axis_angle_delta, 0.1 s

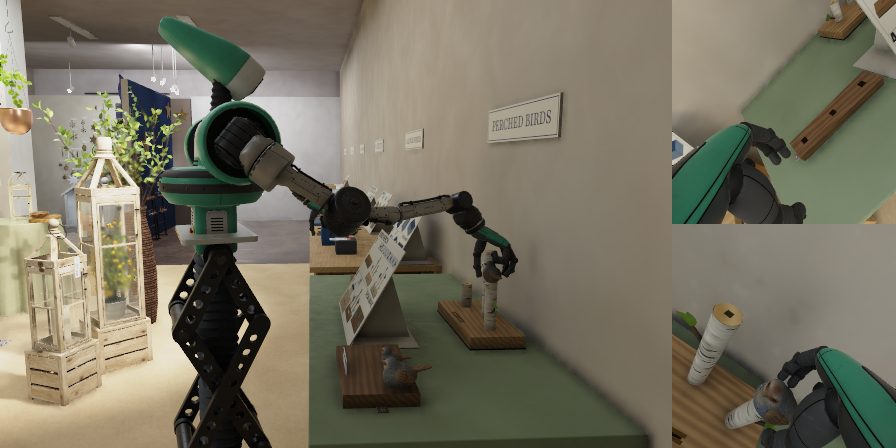R 677 -299 999, 2 0 -100, 95 -30 2, 57, tips 15 11 125, 24 83 126, 6 83 125, -10 40 66, -21 39 58. L 460 498 1007, 0 0 -100, -87 48 0, 54, tips 15 -12 124, 24 -81 125, 6 -81 125, -10 -40 66, -22 -39 59. Base. Camera -196 -1390 1309, 35 93 -13, 93 -36 0

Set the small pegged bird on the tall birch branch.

right position: 0.0 0.0 0.7; thumb: 0.0 0.0 0.0; middle: 0.0 0.0 0.0; ring: 0.0 0.1 0.0; little: 0.0 0.0 0.1
left position: 0.0 0.0 0.0; gripper: 5.4; thumb: 0.0 0.1 0.0; index: 0.0 0.0 0.0; ring: 0.0 0.0 0.0; little: 0.0 0.0 0.0
base: 0.0 0.0 0.0
